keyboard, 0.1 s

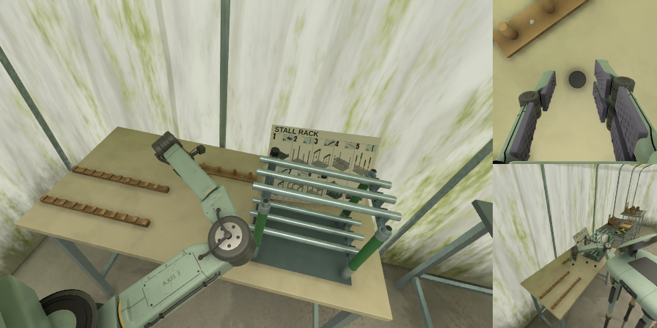R -116 702 630, 33 89 31, 67 0 -74, 43. Base. Camera 781, 6 70 72, 100 -9 0

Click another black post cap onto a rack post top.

> d1 f6 s1
